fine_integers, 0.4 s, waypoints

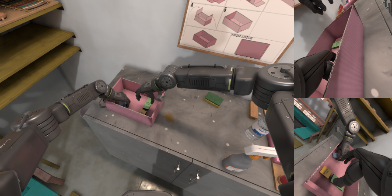R 531 21 951, 0 0 -100, 38 92 0, 53, tips 12 6 104, 20 72 106, 5 72 105, -8 34 56, -18 33 50. L 584 155 816, 0 0 -100, -30 95 0, 31, tips 13 -16 104, 20 -60 106, 5 -60 105, -8 -35 48, -18 -35 43. Base. Head 2 51. Camera 131 3 1468, 62 2 -78, 3 -100 0
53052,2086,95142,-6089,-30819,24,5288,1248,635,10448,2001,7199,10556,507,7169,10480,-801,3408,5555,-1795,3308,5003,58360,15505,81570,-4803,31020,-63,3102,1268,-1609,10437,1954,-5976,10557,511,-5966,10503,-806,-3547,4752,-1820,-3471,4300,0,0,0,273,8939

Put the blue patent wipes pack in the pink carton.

53855,500,97118,-5678,-30883,37,5246,1237,644,10449,1996,7240,10550,504,7186,10483,-802,3409,5559,-1746,3315,4962,58397,15525,81590,-4806,31020,-65,3168,1273,-1493,10438,1958,-6084,10555,511,-6072,10504,-816,-3474,4803,-1795,-3474,4295,-12,-9,0,278,8928
